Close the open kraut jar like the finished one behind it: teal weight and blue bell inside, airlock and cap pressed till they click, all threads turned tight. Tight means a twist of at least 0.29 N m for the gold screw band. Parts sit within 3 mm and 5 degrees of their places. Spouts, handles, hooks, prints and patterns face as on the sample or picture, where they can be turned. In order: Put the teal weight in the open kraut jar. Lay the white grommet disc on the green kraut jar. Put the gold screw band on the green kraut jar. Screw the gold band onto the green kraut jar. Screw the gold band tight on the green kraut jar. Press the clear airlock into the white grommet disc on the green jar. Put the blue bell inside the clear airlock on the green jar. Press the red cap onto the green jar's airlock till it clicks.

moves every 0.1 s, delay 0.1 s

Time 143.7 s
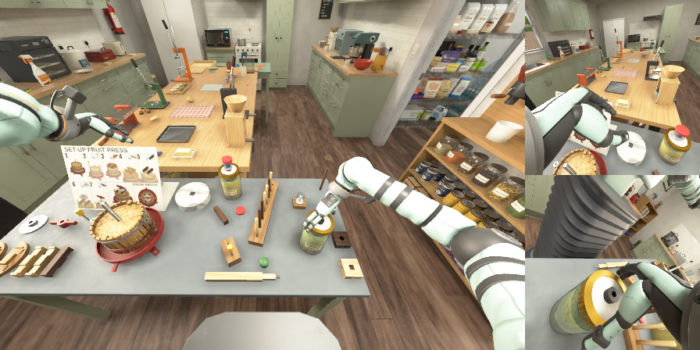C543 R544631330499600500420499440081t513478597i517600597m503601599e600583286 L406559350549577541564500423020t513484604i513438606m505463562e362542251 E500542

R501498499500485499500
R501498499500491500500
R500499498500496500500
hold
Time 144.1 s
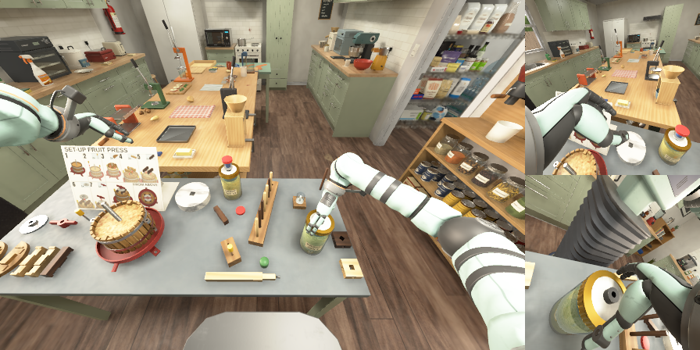C543 R544631331499600500431499428081t513478597i517600597m503601599e598582289 L406559349549577541564500423020t513484604i513438606m505463562e362542251 E500542

R501499499
hold
Rt500502501i500499501m500496502
Rt500505503i500497502m500494503
Ri500497503
Ri500496503m500495503
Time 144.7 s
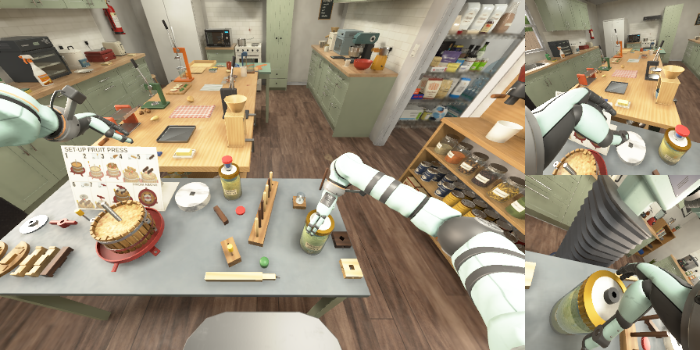C543 R545631330500600500431500428081t513480597i517599598m503598600e598582289 L406559350549577541564500423020t513484604i513438606m505463562e362542251 E500542

Ri500496503m500496503
Rt500501501i500493504m500496503
Rt500501501i500494503m500495502
Rt500503501i500493503m500494501
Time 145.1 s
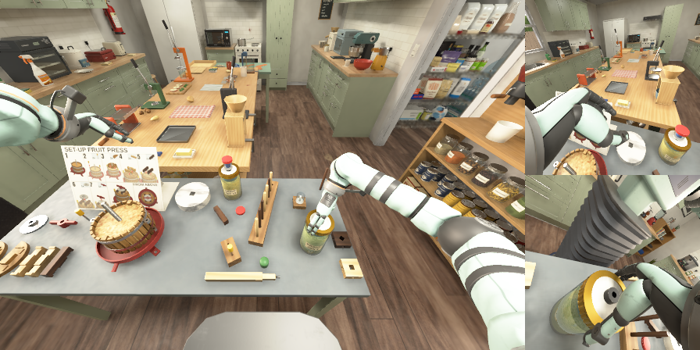C543 R545631330500600500431500428081t513483600i517595602m503593604e598582289 L406559350549577541564500423020t513484604i513438606m505463562e362542251 E500542

Rt500504502i500498501m500494501
Rt500505502m500501500
Rt500503502m500499501
Rt500515504i500487504m500492501
Rt501533503i500474505m500484501
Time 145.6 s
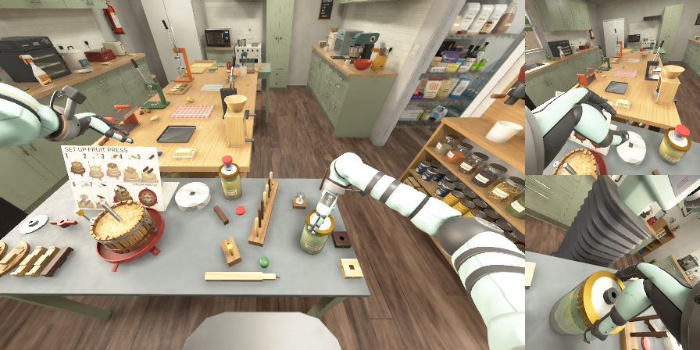C543 R545631331500600500431500428081t513486602i517593603m503590605e598582289 L406559350549577541564500423020t513484604i513438606m505463562e362542251 E500542

Rt502548499i499465504m501479500
R501500500500501500500i499466503
R501501500500507500500t500548498i499466503m501479499
R500502499500516500500i498465503
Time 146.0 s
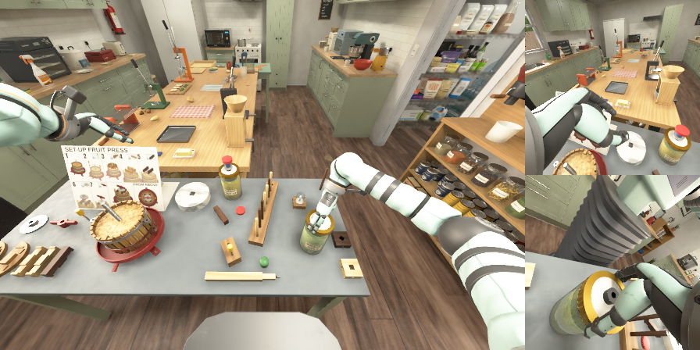C543 R545631331500600500428500431081t514490603i519589604m503588605e598582289 L406559350549577541564500423020t513484604i513438606m505463562e362542251 E500542

R500503499500526500500
R500503499500534500500
R500503499500539501500
R500504499500541501500e519511470
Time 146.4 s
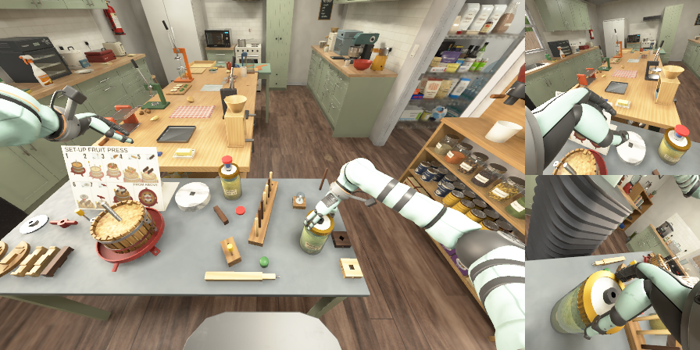C543 R544631331500600500404501472081t514489603i518589604m503588605e606584281 L406559350549577541564500423020t513484604i513438606m505463562e362542252 E500542

R500504499500542501500e517510471
R500505499500543501500e516507472
R500505499500543501500e513505475
R500505500500543501500t499547498e509506478
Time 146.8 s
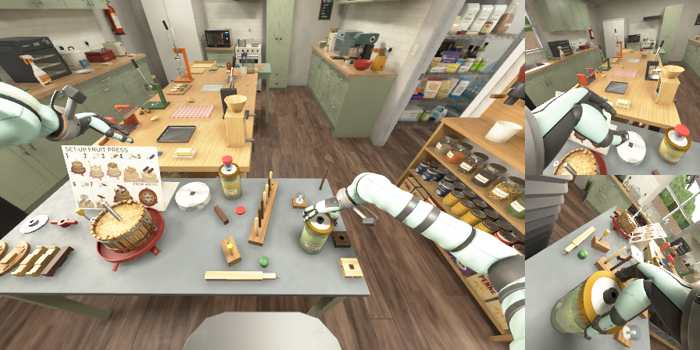C543 R544631331501600500406501535081t514489603i518589604m503588605e613586270 L406559350549577541564500423020t513484604i513438606m505463562e362542252 E500542

R500505500500543501500e504511481
R500506500500542501500e499517484
R501506500500540501500e493521488
R501506500501537501500t502549498i499465504m501479500
